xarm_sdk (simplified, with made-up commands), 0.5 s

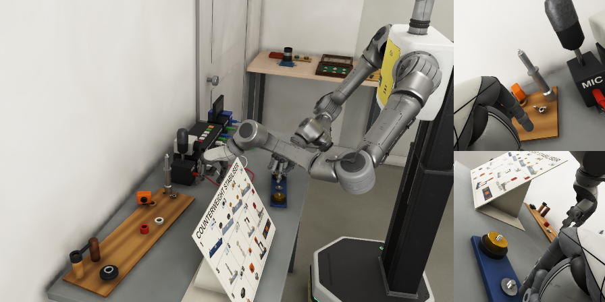R 481 217 856, 22 24 -95, 63 70 32, 0, tips 23 48 87, 19 52 135, 6 47 80, -11 43 71. L 716 360 923, 13 -4 -99, -98 -17 -12, 25, tips 13 -20 134, 17 -76 135, 6 -47 80, -11 -43 71. Base. Camera 497 1581 1703, 12 -87 -48, -99 -15 3
right.set_servo_cartesian([481.1, 217.4, 856.4, 161.1, 0.2, 138.0])
right.set_gripper_position(0)
right.move_thumb(22.6, 48.0, 86.6)
right.move_index(18.5, 51.7, 134.5)
right.move_middle(6.4, 46.7, 80.4)
right.move_ring(-11.0, 43.3, 71.1)
left.set_servo_cartesian([715.7, 360.5, 923.1, -172.8, -3.3, -80.7])
left.set_gripper_position(208)
left.move_thumb(13.5, -19.6, 134.0)
left.move_index(16.7, -75.6, 135.5)
left.move_middle(6.4, -46.8, 79.7)
left.move_ring(-10.7, -43.3, 71.0)
base.move(0.0, 0.0, 0.0)

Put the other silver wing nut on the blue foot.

right.set_servo_cartesian([481.1, 217.4, 855.3, 160.9, -0.3, 138.2])
right.move_thumb(22.6, 47.9, 87.4)
right.move_index(18.4, 51.5, 134.6)
right.move_middle(6.4, 46.7, 80.3)
right.move_ring(-11.0, 43.3, 71.0)
left.set_servo_cartesian([827.6, 366.7, 884.3, -178.8, -4.4, -73.5])
left.set_gripper_position(172)
left.move_thumb(14.0, -24.6, 134.0)
left.move_index(15.6, -76.5, 135.7)
left.move_middle(6.4, -46.8, 80.9)
left.move_ring(-10.7, -43.3, 72.0)
base.move(0.1, -0.2, 0.0)
